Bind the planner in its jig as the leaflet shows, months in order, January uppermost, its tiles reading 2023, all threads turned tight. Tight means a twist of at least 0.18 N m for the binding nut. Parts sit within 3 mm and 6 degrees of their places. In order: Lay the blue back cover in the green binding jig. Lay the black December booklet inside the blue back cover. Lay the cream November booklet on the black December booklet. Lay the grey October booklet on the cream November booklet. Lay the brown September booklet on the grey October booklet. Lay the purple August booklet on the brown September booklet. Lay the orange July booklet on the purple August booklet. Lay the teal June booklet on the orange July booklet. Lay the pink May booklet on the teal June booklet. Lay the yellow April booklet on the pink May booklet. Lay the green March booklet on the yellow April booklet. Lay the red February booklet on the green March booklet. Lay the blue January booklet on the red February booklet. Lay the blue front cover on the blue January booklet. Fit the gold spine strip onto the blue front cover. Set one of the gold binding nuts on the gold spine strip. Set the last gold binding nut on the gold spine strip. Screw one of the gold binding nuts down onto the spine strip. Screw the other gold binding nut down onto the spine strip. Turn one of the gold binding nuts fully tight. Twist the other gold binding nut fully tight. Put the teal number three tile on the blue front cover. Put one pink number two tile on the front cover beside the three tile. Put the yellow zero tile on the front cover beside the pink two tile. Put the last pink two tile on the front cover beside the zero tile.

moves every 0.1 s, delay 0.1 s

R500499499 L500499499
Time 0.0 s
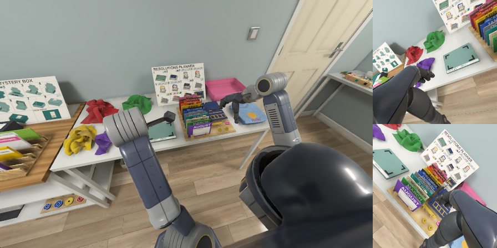C545 R548602366500600500452500588096t515488623i521606624m504606625r487607622l472604602e591604298 L457600320500600500548500412096t515512623i521394624m504394625r487393622l472396602e499601250 E472545

B503500498
L499500498 B512499492
B524497483
R498501502 B536496475
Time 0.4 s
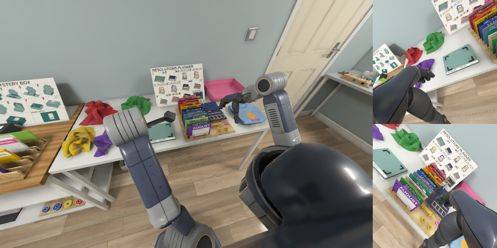C545 R548602367500600500452500588096t515488623i521606624m504606625r487607622l472604602e590605300 L457599321500600500548500412096t515512623i521394624m504394625r487393622l472396602e498602252 E472545

B545495470
B551494466
B554494463
B555494461
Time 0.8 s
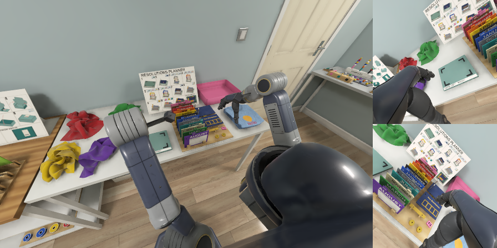C545 R548602366500600500452500588096t515488623i521606624m504606625r487607622l472604602e591604296 L457600320500600500548500412096t515512623i521394624m504394625r487393622l472396602e500602248 E472545

B553493463
B548494466
B541495471
B533496477
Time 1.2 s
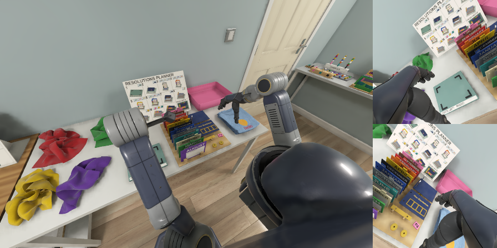C546 R548602366500600499452501588096t515488623i521606624m504606625r487607622l472604602e591604296 L457600320500600499548499412096t515512623i521394624m504394625r487393622l472396602e500601247 E472545

B522498485
B510499493
hold
hold
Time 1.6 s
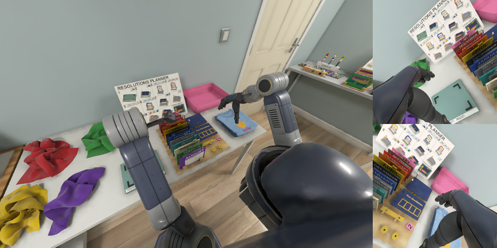C546 R548602365500600500452500588096t515488623i521606624m504606625r487607622l472604602e591604296 L457600319500600499548500412096t515512623i521394624m504394625r487393622l472396602e499601249 E472545

L500499499
hold
hold
hold
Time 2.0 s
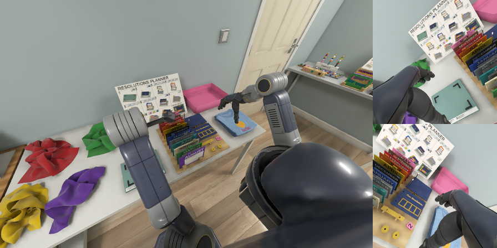C545 R548602366500600500452500588096t515488623i521606624m504606625r487607622l472604602e591604298 L457600320500600500548500412096t515512623i521394624m504394625r487393622l472396602e499601251 E472545

hold
hold
hold
hold
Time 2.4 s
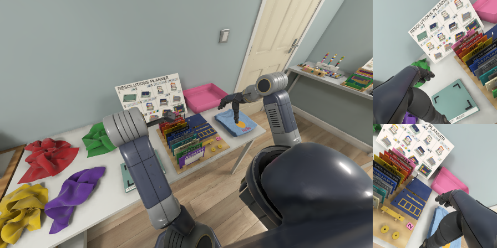C545 R548602366500600500452500588096t515488623i521606624m504606625r487607622l472604602e591604298 L457600320500600500548500412096t515512623i521394624m504394625r487393622l472396602e499601251 E472545

R499503499e500504500 L499504499e500504500
R499511499e500512500 L499511499e500511500
R500518499e500519500 L500518498e500519500
R500522499e499523499 L500523499e499523499
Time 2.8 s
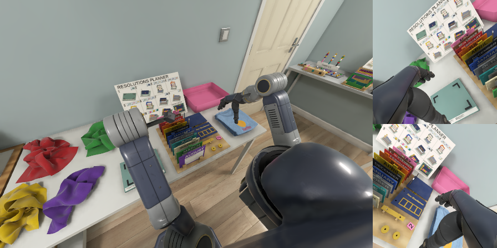C545 R548603366500600500452500588096t515488623i521606624m504606625r487607622l472604602e591604298 L457600320500600500548500412096t515512623i521394624m504394625r487393622l472396602e499601250 E472545

R500523498e499523498 L500523499e499523499
R499519498e500520500 L500520498e500520500
R500512499e501515503 L500513498e501514503
R500504499
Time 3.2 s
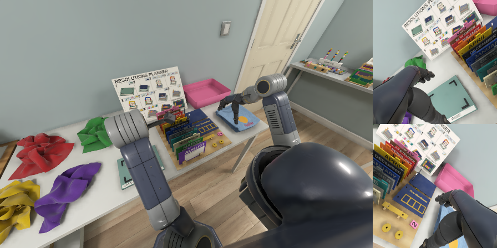C545 R548603366500600500452500588096t515488623i521606624m504606625r487607622l472604602e590604297 L457601320500600500548500412096t515512623i521394624m504394625r487393622l472396602e498601250 E472545

hold
hold
hold
hold
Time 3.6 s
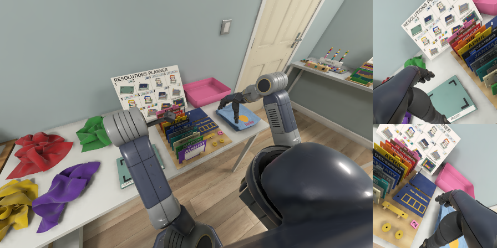C545 R548602366500600500452500588096t515488623i521606624m504606625r487607622l472604602e590605298 L457600320500600500548500412096t515512623i521394624m504394625r487393622l472396602e499601251 E472545

E503496
E514476
E532447
E548419
E555408
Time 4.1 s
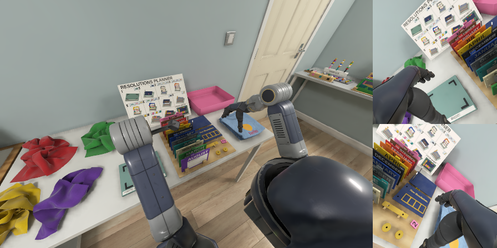C540 R555604363500600500457500590096t515488623i521606624m504606625r487607622l472604602e594606292 L462602321500600500543500410096t515512623i521394624m504394625r487393622l472396602e500603250 E475540

E549419
E532447
hold
hold
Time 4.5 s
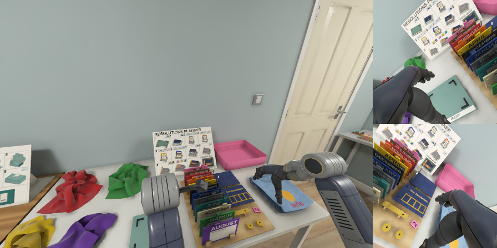C520 R582612346500600500477500597096t515488623i521606624m504606625r487607622l472604602e605614269 L482609325500600500523500403096t515512623i521394624m504394625r487393622l472396602e504611247 E487520

hold
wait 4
Rr500499500
Ri501500500m501500500r500480501l501492504
Ri502500500m502500500r501448487l503463506
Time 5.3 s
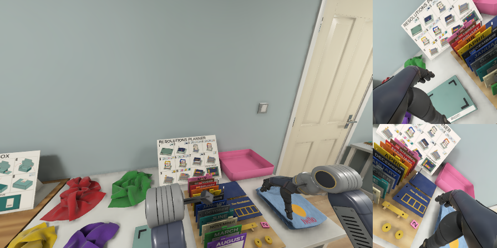C518 R584613344500600500479500598096t515488623i521606624m504606625r487607622l472604602e606615267 L484610326500600500521500402096t515512623i521394624m504394625r487393622l472396602e504612247 E488518

Rr502437457l507439486
Ri502500500r502456447l507444457
Rr502484459l505472452
Rr501498486l501496470
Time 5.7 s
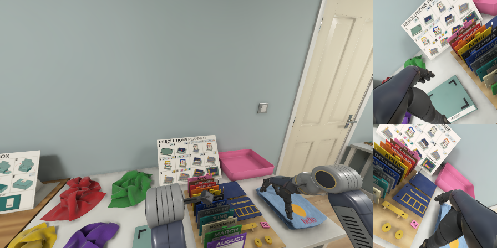C518 R584613344500600500479500598096t515488623i523605624m506606625r489541585l478543591e606615267 L484610326500600500521500402096t515512623i521394624m504394625r487393622l472396602e504612247 E488518

Rr500500498l500501493
Rr500500498l500500498
Rr500501496 Lr500502500
Li501500500m501500500r500520501l501508504
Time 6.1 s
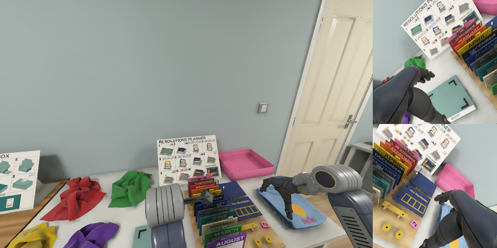C518 R584613344500600500479500598096t515488623i524605624m506606625r490540570l479539562e606615267 L484610326500600500521500402096t515512623i521394624m504394625r487393622l472396602e504612247 E488518

Li502500500r501552487l503537506
Lm502500500r502563458l507561486
Li502500500r502544447l507556457
Lr502516459l505528452
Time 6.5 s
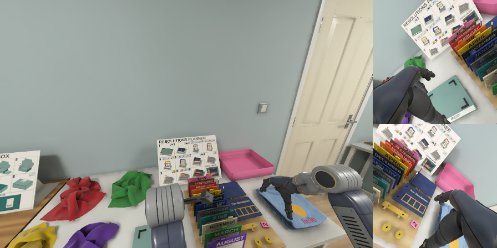C518 R584613344500600500479500598096t515488623i524605624m506606625r490540566l479539560e606615267 L484610326500600500521500402096t515512623i523395624m505394625r488444609l474433608e504612247 E488518

Lr501502485l501504470
Lr500500498l500499493
Lr500500498l500500498 E500502
Lr500500498 E500511
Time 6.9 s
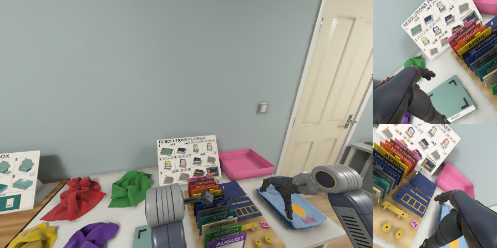C518 R584613344500600500479500598096t515488623i524605624m506606625r490540566l479539560e606615267 L484610326500600500521500402096t515512623i524395624m506394625r490461570l479461561e504612247 E488518

Lr500500498 E500523
Lr500500498 E500527
hold
hold
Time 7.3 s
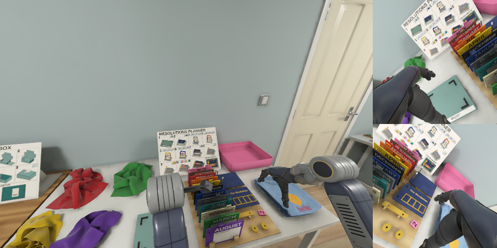C522 R584611344500600500479500598096t515488623i524605624m506606625r490540566l479539560e606613267 L484609326500600500521500402096t515512623i524395624m506394625r490460567l479461560e504610247 E488522

hold
hold
hold
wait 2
R489499520499500506500t500506501i500492501m500493500
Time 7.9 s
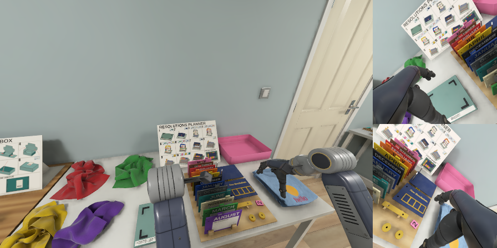C524 R584610344500600500479500598096t515488623i524605624m506606625r490540566l479539560e606613267 L484608326500600500521500402096t515512623i524395624m506394625r490460566l479461560e504610247 E488524

R478499541497500513500t500512501m500488500
R474500548497500515500t500508501i500493501m500488500
R475500548497500515500t500506500i500495500m500495500e490489535
R475499547497500516500t500504500i500498500e489488534
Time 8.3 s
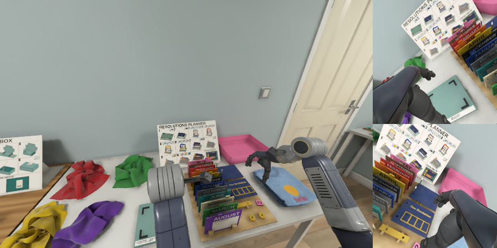C524 R575610361482598495479501598084t515498624i524597626m506595625r490540566l479539560e603610278 L484608326500600500521500402096t515512623i524395624m506394625r490460566l479461560e504610247 E488524

R476499547498501516500t500512501i500494500m500496500r500500498l500501498e485489534
R475500548498501516500t500503500i500499500m500498500r500499500l500500499e481489534
R475501547498500515500t500499500m500499500
R477505541498501514500r500500501
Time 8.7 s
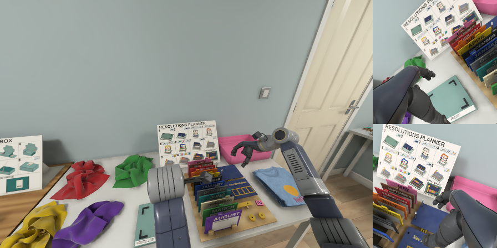C524 R564610382458590490479501598073t515505625i524592626m506592625r490540565l478539559e597604294 L484608325500600500521500402096t515512623i524395624m506394625r490460566l479461560e504610247 E488524

R479510532498501513500
R483519519499501511500
R487526508499501509500t500499500
R489530500499500508500
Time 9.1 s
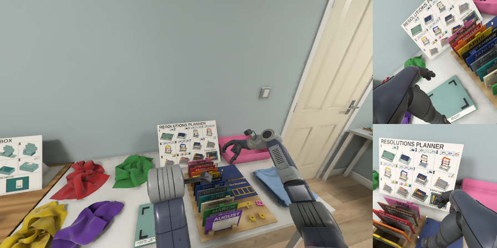C524 R555617394442581487479500598077t515501624i524593626m506593625r490540566l478539559e588602303 L484608325500600500521500402096t515512623i524395624m506394625r490460566l479461560e505610247 E488524

R490529498499500507500
R492522498499500505500
R494514498500500503500
R497506498
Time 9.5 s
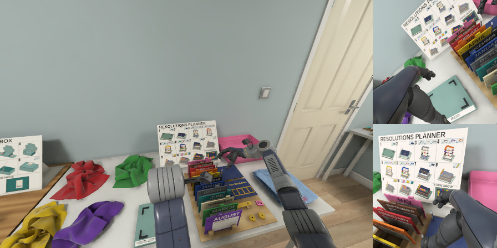C524 R551628394435575485479500598078t515500624i524593626m506593625r490540566l478539559e584609302 L484608325500600500521500402096t515512623i524395624m506394625r490460566l479461560e504610247 E488524

R499501498
hold
hold
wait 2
R499498498
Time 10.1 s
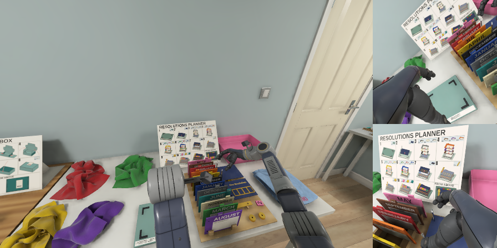C524 R550629394435574486479500598078t515500624i524593626m506593625r490540566l478539559e584611301 L484608325500600500521500402096t515512623i524395624m506394625r490460566l479461560e504610247 E488524

R499497498
R499498498
hold
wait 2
L500498500
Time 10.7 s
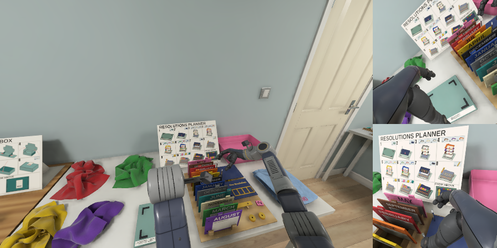C524 R550629394435574486479500598078t515500624i524593626m506593625r490540566l478539559e584611301 L484608325500600500521500402096t515512623i524395624m506394625r490460566l479461560e504610247 E488524

L501496503501500498500
L504493506503501497500e498500508
Re503498500 L506490509504501495500e495502512
L508486512505502494500e494500515
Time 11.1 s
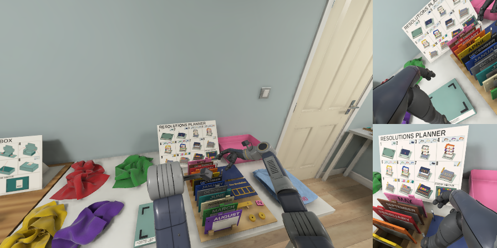C524 R550628394435574486479500598078t515500624i524593626m506593625r490540566l478539559e584611301 L486606328503600502520502402096t515512623i524395624m506394625r490460566l479461560e504609248 E488524

L510483515506502493500e493498518
L512480517506503492500e491499522
L513477519506504491500e489498525
L514475519507504490500e486498527
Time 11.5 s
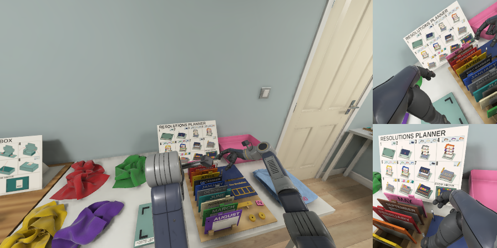C524 R550629394435574486479500598078t515500624i524593626m506593625r490540566l478539559e584610301 L492596337516598511516509402096t515512623i524395624m506394625r490460566l479461560e500609259 E488524

L514474518507505490500e483499528
L514474518506506491500e480499530
L513475517505506491500e476498531
L511478515503506491500e472498531
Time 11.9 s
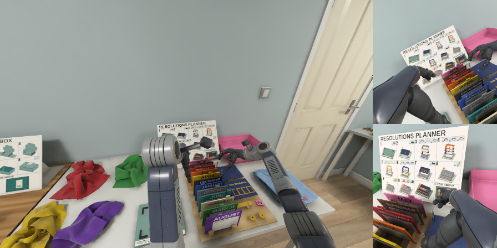C524 R550628394435574486479500598078t515500624i524593626m506593625r490540566l478539559e584610301 L499586345528594517511515402096t515512623i524395624m506394625r490460566l479461560e494608269 E488524

L510482512501507492500e468497531
L507488510499508494500e464498530
L504495508496507495500e460497529
L500502507493506496500e457497526
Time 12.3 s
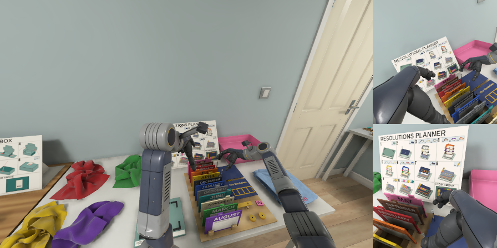C524 R550629394435574486479500598078t515500624i524593626m506593625r490540566l478539559e585610301 L503580350539591514502514401096t515512623i524395624m506394625r490460566l479461560e480607282 E488524

L494509505490505497500e454496523
L488515502486504497500e450495520
L482521500483502498500e448495516
L475527498481500498500e446495511
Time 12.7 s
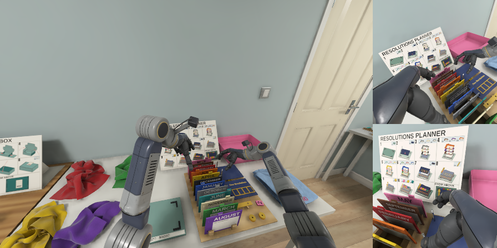C524 R550628394435574486479500598078t515500624i524593626m506593625r490540566l478539559e585610301 L500585352542590494495496400096t515512623i524395624m506394625r490460566l479461560e460605293 E488524

L469530496478498498500e445495506
L463531493476495498500e446493502
L459531491474493498500e447492498
L455530488473491498500e447492493
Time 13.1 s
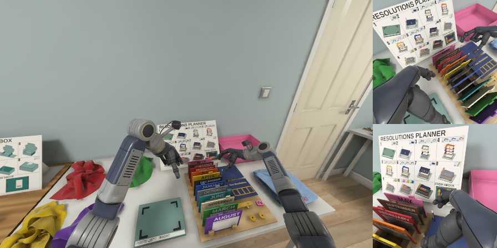C524 R550629394435574486479500598078t515500624i524593626m506593625r490540566l478539559e585610300 L487599349546583467500463407096t515512623i524395624m506394625r490460566l479461560e436603295 E488524

L453528485473489497500e450493489
L452525484474487496500e454493486
L452522483474486495500e457493483
L453518481475486495500e461493482
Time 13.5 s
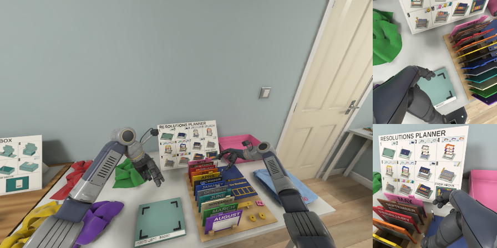C524 R551629394435574486479500598078t515500624i524593626m506593625r490540566l478539559e585610300 L467610342558561446512428431096t515512623i524395624m506394625r490460566l479461560e414600291 E488524

L455514481476485494500e464493480
L458511482478485494500e468492480
L461509482480485494500e472493480
L464507483482486494500e476494480
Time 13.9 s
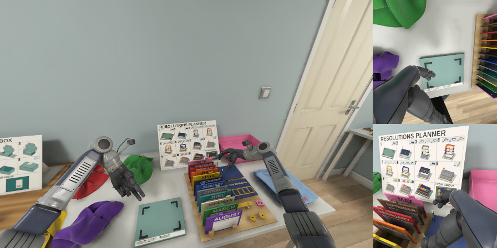C524 R551628394435574486479500598078t515500624i524593626m506593625r490540566l478539559e585610300 L448615334575535444517408465096t515512623i524395624m506394625r490460566l479461560e398597281 E488524

L468505485484487495500e480494482
L472503487486488495500e483494484
L476503488488490495500e487496487
L480502490491492496500e490496489
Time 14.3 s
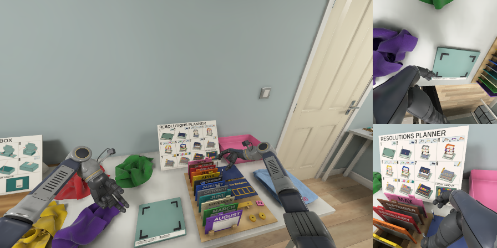C524 R551629394435574486479500598078t515500624i524593626m506593625r490540566l478539559e585610301 L435617328588516455513401491096t515512623i524395624m506394625r490460566l479461560e388595272 E488524

L485501492493493497500e492497491
L489500494495495498500e495498495
L494500496497498499500e498498498
hold
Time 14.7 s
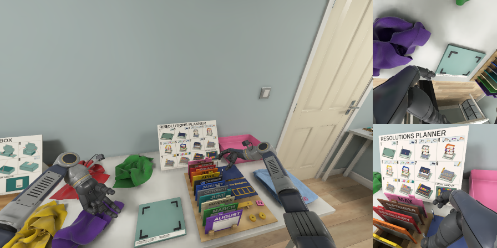C524 R551628394435574486479500598078t515500624i524593626m506593625r490540566l478539559e585610301 L429617326592507462509400502096t515512623i524395624m506394625r490460566l479461560e384594267 E488524

L500499499
L500499499
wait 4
L500499498
hold
hold
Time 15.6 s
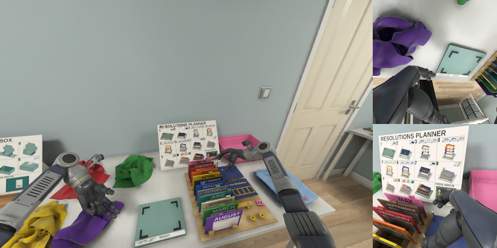C524 R551628394435574486479500598078t515500624i524593626m506593625r490540566l478539559e585610301 L429617326592507462509400502096t515512623i524395624m506394625r490460566l479461560e384594267 E488524

hold
R497510498500501500500 L501510499t500493501i500511501m500508500e500499499
R493520498 L501519499500499500500t500488501i500515501m500512500e499500498
R491523498 L500518499t500488501i500514500m500512500e500501499
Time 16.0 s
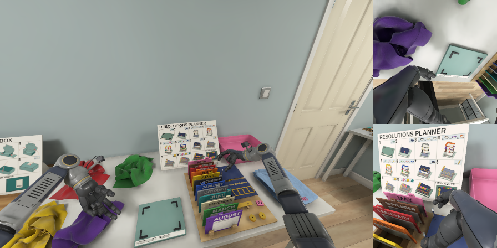C524 R550632393435574486480500598078t515500624i524593626m506593625r490540566l478539559e585611300 L429620326592507462509400502094t515509624i524401626m506398625r490460566l479461560e383594267 E488524

R490521498 L499512499t500487500i500511500m500512500e500499500
R490517497 L500505499501500500500t500487500i500512500m500512500e500498501
R491513497500501500500t500504500i500497500m501496500 Lt500487500i500513500m500512500
R493508498i500496500m501495500 Lt500487500i500512500m500512500
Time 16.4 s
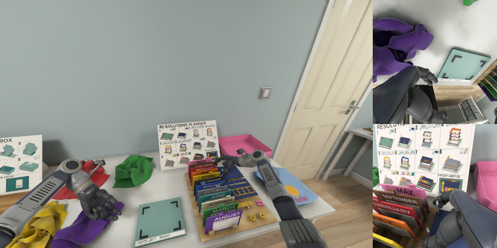C524 R546640393435574486480500598078t515500624i524593626m506593625r490540566l478539559e582616298 L429625326592507463508400502062t515492624i524417625m506414625r490460566l479461560e383594266 E488524

R495505497t500505500i500496500m500495500 L500500498t500489500i500512500m500512500
R498502498t500504500i500496500m500495500 Lt500490500i500512500m500512500
Rt500504500i500496500m500495500 Lt500491500i500512500m500512500
Rt500504500i500496500m500495500 Lt500491500i500506500m500512500
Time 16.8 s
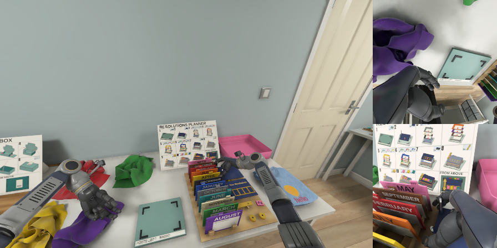C524 R544643392435574487480500598066t515506624i524588626m506586625r490540566l478539559e581618297 L429625325592507463508400501031t515478624i524434626m506430625r490460566l479461560e383594266 E488524

Rt500504500i500496500m500495500 Lt500490500i500506500m500505500
Rt500504500i500496500m500495500 Lt500491500m500505500
Rt500504500i500496500m500495500 Lt500496500m500504500
Rt500499500i500496500m500495500 Lt500500499m500502500
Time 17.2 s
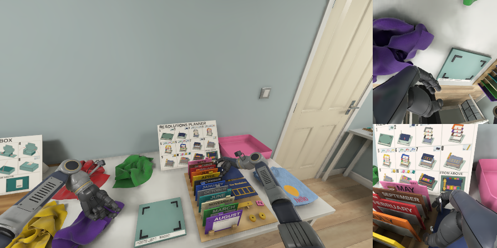C524 R544643393434574487480500598058t515510624i524583626m506581625r490540566l478539559e581618297 L429625325592507463508400501015t515468625i524440626m506437626r490460566l479461560e383594266 E488524

Ri500495500m500495500 Lt500496499i499503499m500503499r500499499l500499499
Rt500498500i500495500m500495500 Lt500498500i499500500m500501500r500499500
Ri500495500m500494500 Li500499500
Ri500495500m500494500 Ll501500500
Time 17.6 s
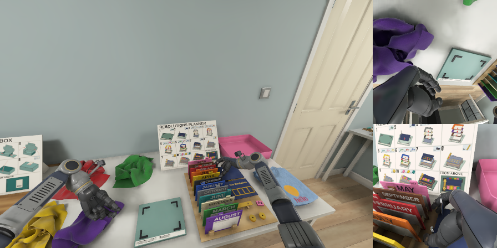C524 R544643393434574487480500598054t515508624i524578626m507576626r490540566l478539559e581618297 L429625325592507463508400501010t515466624i523441625m506440625r490460566l478460559e383594266 E488524

Ri500499500m500494500
Rm500494500
Rm500493499
Ri500499500m500498499
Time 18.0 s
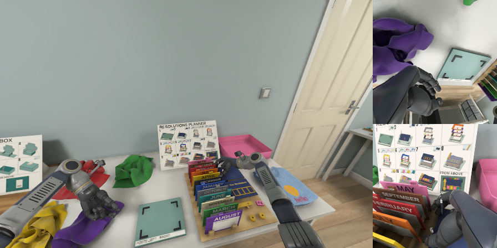C524 R544643393434574487480500598051t515507624i524576626m507571626r490540566l478539559e581618297 L429625325592507463508400501011t515466624i524440625m506440626r490459566l479461559e383594266 E488524

Rt501508500i500496499m499497498r500500499
Rt501514499i500494499m499495498r500500497l501501498
R500498499t501517499i499493499m499493498
R500497499m500492498r500500497l501501497
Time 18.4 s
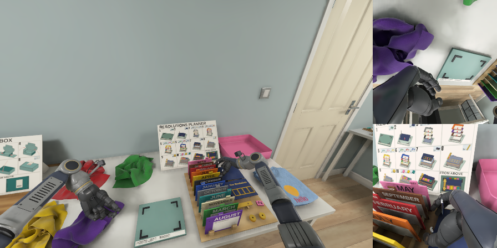C524 R544643393434574487480500598046t515511624i524573625m506570625r490540564l479539558e581618297 L429625325592507463508400501011t515466624i524440625m506440626r490459566l479461559e383594266 E488524

R500494499t500514499i499494499m500490498r500500497
R500487499l500500498 L500499499
R501479499m499492498r500500497l500500498
R502470499
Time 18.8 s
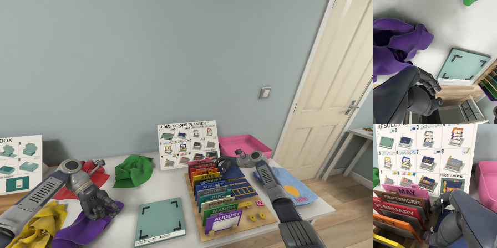C524 R544639393434574487480500598043t515512624i523571624m507569625r490540561l479540555e581617297 L429625325592507463508400501011t515466624i524440625m506440626r490459566l479461559e383594266 E488524

R502463499i500496500r500500497l500501498
R499460497
R493461494r500501498l500501498e507488505
R481467487e505495501
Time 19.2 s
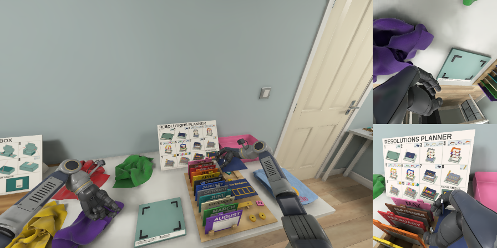C524 R544623392434574487481500598043t515512624i523571625m506568625r490540558l478541553e584613300 L429625325592507463508400501011t515466624i524440625m506440626r490459566l479461559e383594266 E488524

R470475479e500504496
R460484473500499501500t500514499r499501499l500501499e495512492
R454491469501499501500e493517491
R451496467501500501500e490519490
